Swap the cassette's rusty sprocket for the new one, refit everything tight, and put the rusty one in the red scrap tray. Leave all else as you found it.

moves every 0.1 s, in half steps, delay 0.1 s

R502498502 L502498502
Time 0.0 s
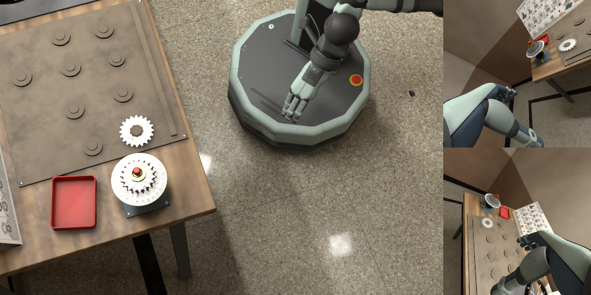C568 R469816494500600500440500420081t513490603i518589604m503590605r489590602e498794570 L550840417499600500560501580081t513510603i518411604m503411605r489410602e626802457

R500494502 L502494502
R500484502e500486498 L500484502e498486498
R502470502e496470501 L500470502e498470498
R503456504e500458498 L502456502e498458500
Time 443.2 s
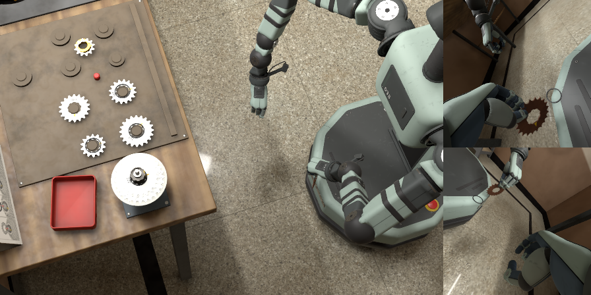C568 R543999494500600500495500400008t514525590i515554592m505537562r492534555e562912544 L586999437500600500583500444000t514466604i520455605m506459605r492463547e600934367

L463502423
L466506429500502500500e512478464
L477508447500512500500
L487508468500524502500
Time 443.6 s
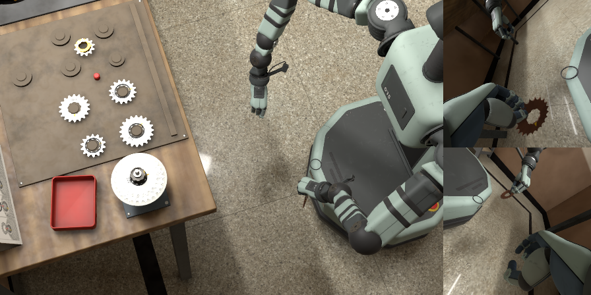C568 R543999494500600500495500400008t514525590i515554592m505537562r492534555e563912545 L577999421501600500582499443000t514466604i520455605m506459605r492463547e602927358

L493508481500532502500
L498510486500536500500
L496510487500536500500
L498512488502536500500
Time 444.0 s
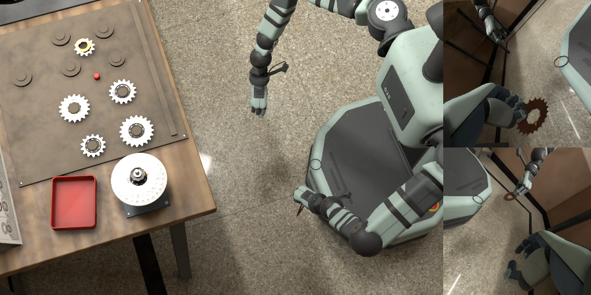C568 R543999494500600500495500400008t514525590i515554592m505537562r492534555e563912545 L575999415500600500565500424000t514466604i520455605m506459605r492463547e600924358

L498512488502536500500
L498514486500534500500
L498514488500534500500
L498514488500536500500
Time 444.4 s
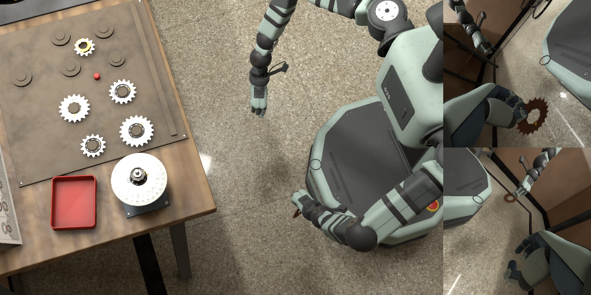C568 R543999494500600500495500400008t514525590i515554592m505537562r492534555e563912545 L574999412500600500542500409000t514466604i520455605m506459605r492463547e597924362

L498514488500536500500
L500514488500534500500
L500514488500532500500
L498512490500530500500
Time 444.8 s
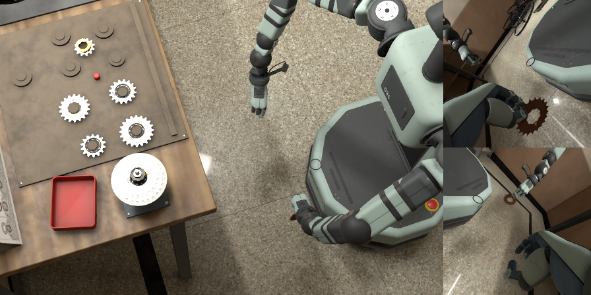C568 R543999494500600500495500400008t514525590i515554592m505537562r492534555e563912545 L574999410500600500516500401000t514466604i520455605m506459605r492463547e595926367

L499510492500524500500
L499506494500518500500
hold
hold
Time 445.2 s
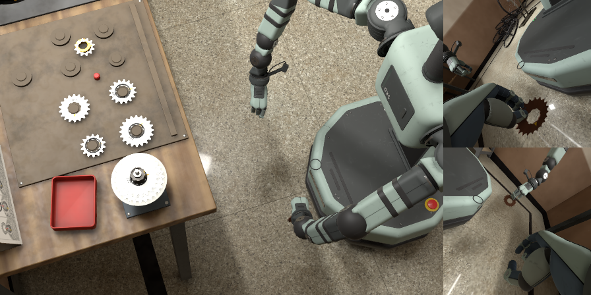C568 R543999494500600500495500400008t514525590i515554592m505537562r492534555e563912545 L573999408501600500500500400000t514466604i520455605m506459605r492463547e594927370

hold
L500500498500500502500
R507502493504506497500i500499500
R519510479509520491500t500503499i500497499m500500499r500500499
R533518464514534486500t500501500i500499500m500500501r500500501 L502498500
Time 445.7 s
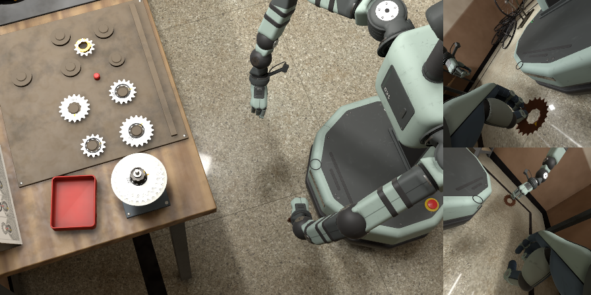C568 R544999493502600502491502400008t514525590i515554592m505537562r492534555e562913544 L573999408500600500499500400000t514466604i520455605m506459605r492463547e594928370

R543524454519544481500i500498499m501500500r501500500
R549528450521550478500t500503499i500497499m500500498r500500498
R550530447523552478500t500499500i500499500m500500501r500500499
R552532447525554478500t500501499i500498499m499500500 Lt500482492
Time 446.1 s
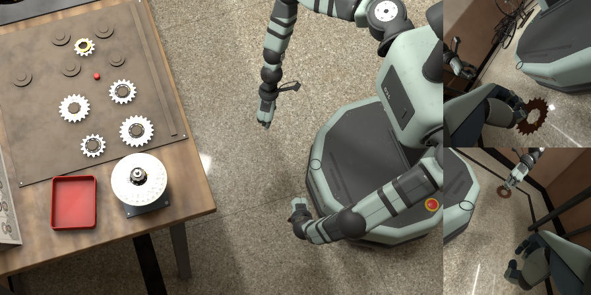C568 R554999483520597512460520411004t514527590i515551591m505537561r492534554e559919536 L573999408500600500499500400000t514466604i520455605m506459605r492463547e594927370

R550532447523554478500t500499501i500502501m500500501r500500501e491544443
R550532447522554476500r500500501
R551532449522554476500
R549530450525554478500
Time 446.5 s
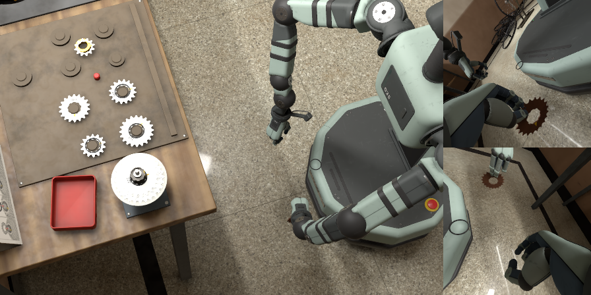C568 R564999473540590516436540434005t514527590i515552591m505536562r492534555e557926526 L573999408500600500499500400000t514466604i520455605m506459605r492463547e594927370

R549530450525554478500
R549530452523552478500
R548530456521550478500
R540526461517542481500e526542447
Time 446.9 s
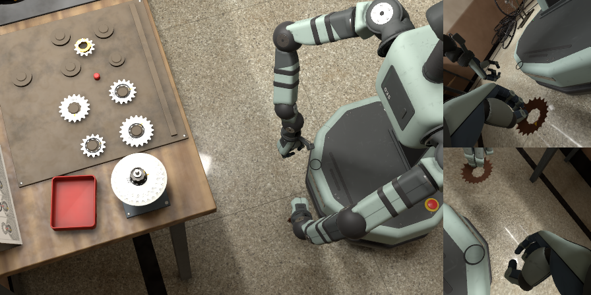C568 R575999462560579511426561472006t514526591i515553592m505536562r492534555e559936509 L573999408500600500499500400000t514466604i520455605m506459605r492463547e594927370

R530518471514532486500e524534462
R517510483509520492500e516518475
R509504492504508497500
hold
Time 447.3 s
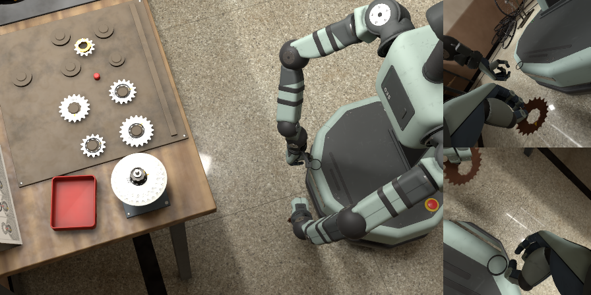C568 R582999455570571502429570498006t514526591i515553592m505536562r492534555e564943500 L573999408500600500499500400000t514466604i520455605m506459605r492463547e595927370

hold
hold
hold
hold
R498500500
